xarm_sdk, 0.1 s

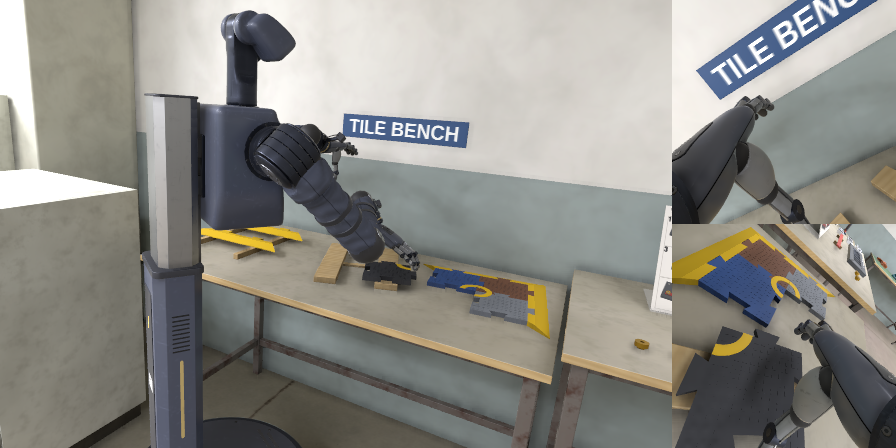R 550 11 59, 5 2 -100, 57 -82 1, 96, tips 16 -36 106, 21 130 107, 3 131 108, -12 131 104, -31 125 83. L 554 322 322, 49 10 -86, -75 -45 -48, 96, tips 15 36 107, 21 -130 107, 4 -130 109, -12 -131 104, -31 -125 83. Base. Camera -328 -1078 530, 51 83 -24, 86 -51 6
right.set_servo_cartesian([550.3, 11.3, 59.0, 179.2, -3.1, 34.7])
right.set_gripper_position(850)
right.move_thumb(15.5, -36.3, 105.6)
right.move_index(20.8, 129.9, 107.1)
right.move_middle(3.5, 130.5, 108.4)
right.move_ring(-12.1, 131.0, 104.3)
right.move_little(-30.7, 125.0, 83.2)
left.set_servo_cartesian([554.4, 321.9, 321.7, -151.1, -8.7, -63.6])
left.set_gripper_position(850)
left.move_thumb(15.0, 36.2, 106.6)
left.move_index(21.5, -129.7, 107.3)
left.move_middle(4.2, -129.9, 108.5)
left.move_ring(-12.4, -130.9, 104.1)
left.move_little(-31.1, -125.3, 83.1)
base.move(0.0, 0.0, 0.0)

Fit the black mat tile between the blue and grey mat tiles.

right.set_servo_cartesian([550.5, 11.4, 39.8, 179.3, -3.2, 34.7])
right.move_thumb(15.5, -36.2, 105.7)
right.move_index(20.7, 129.6, 106.5)
right.move_middle(3.7, 130.1, 107.7)
right.move_ring(-12.0, 131.0, 104.2)
right.move_little(-30.5, 125.6, 83.5)
left.set_servo_cartesian([554.6, 321.7, 321.7, -151.1, -8.7, -63.6])
left.move_thumb(14.9, 36.2, 106.6)
left.move_middle(4.2, -129.8, 108.6)
left.move_ring(-12.2, -131.0, 103.9)
left.move_little(-31.0, -125.4, 83.1)
